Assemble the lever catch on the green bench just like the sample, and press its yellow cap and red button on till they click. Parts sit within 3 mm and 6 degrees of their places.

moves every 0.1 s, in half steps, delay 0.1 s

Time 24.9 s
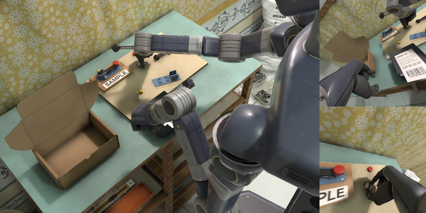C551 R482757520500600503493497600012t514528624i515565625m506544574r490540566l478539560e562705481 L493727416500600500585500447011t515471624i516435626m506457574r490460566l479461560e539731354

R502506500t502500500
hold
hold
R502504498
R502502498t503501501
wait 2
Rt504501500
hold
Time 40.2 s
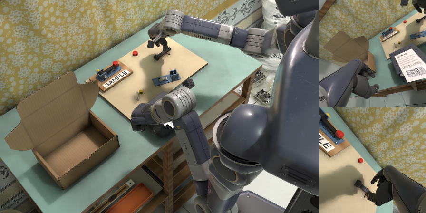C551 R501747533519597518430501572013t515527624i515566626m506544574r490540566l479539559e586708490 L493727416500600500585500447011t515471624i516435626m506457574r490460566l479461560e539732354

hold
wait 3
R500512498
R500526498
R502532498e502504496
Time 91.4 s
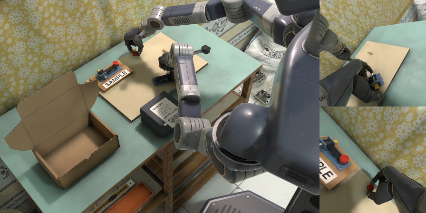C551 R474757536500600500415500553008t515530624i515562625m507544566r490540558l479540553e566677501 L514754501501600499533499405038t515490624i515416625m506457574r490460566l478461560e525710398

L498462490
R502494496m500501498r499501499l500501499 L495452474
R502490496 L489448456
R504480494500498500500e502484506 L482452433
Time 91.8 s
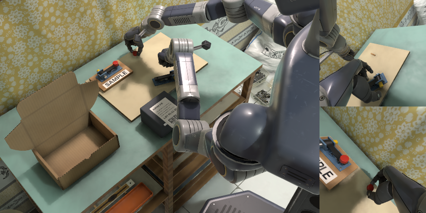C551 R474756536500600500415500553008t515530624i515562625m507544563r490541557l479541551e566677501 L513745497500600500533499405038t515490624i515416625m506457574r490460566l478461560e524711397

R506470486500494500500t502511497r500502499 L478460415500502500500
R517460468500480500500 L477468405
R529458449500464500500 L475472401
R542466429500448500500 L475478399
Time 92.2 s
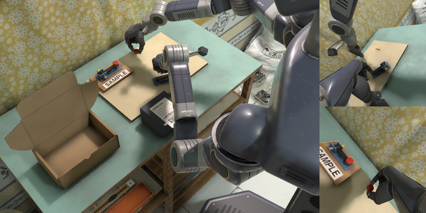C551 R476750532500600500410500544008t516530624i515562625m507545563r490543556l478541551e571672505 L508737479500600500532500405038t515490624i515416625m506457574r490460566l478461560e523719385

R550478413500436500500e571508520 L475480399
R555488406498430500500e566520512 L475482399
R553494403498430500500e554532504 L475484399
R551502407498432500500e542538497 L473486397
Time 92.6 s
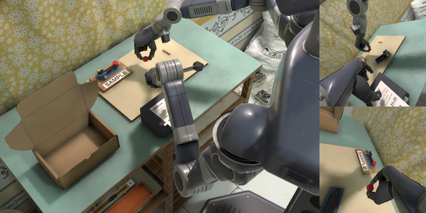C551 R487746513500600500400500497008t516530624i515562625m507545563r490543556l478541551e586672510 L503733457500600500532500405038t515490624i515416625m506457574r490460566l478461560e525725372

R546508415498436500500e528534495 L473488397
R536510435498452500500e514526494 L475492399
R523508457498468500500e506520494 L475496399
R511504478498484500500e498510496 L475500405
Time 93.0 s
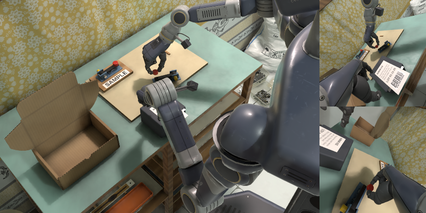C551 R496747498499600500409499458008t516530624i515562625m507545563r490543556l478541551e594679509 L497731435500600500532500405038t515490624i515416625m506457574r490460566l478461560e530730360

R504502490 L478506413
L484506434
L489506458
L495502480
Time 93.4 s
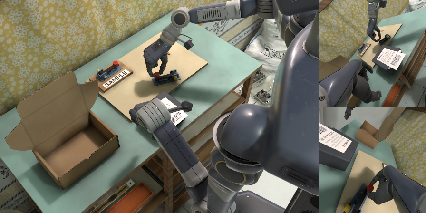C551 R497748496500600499411499454008t516530624i515562625m507545563r490543556l478541551e594680509 L493732419501600500532500405038t515490624i515416625m506457574r490460566l478461560e538731353

L498500492
hold
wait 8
R500500498
hold
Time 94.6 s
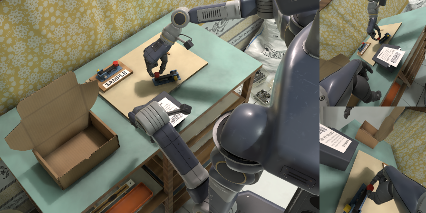C551 R497748496500600499411499454008t516530624i515562625m507545563r490543556l478541551e594680509 L493732418501600500532499405038t515490624i515416625m506457574r490460566l478461560e539731352

hold
hold
R504506498502498498500
R504512498504498498500
R502510498
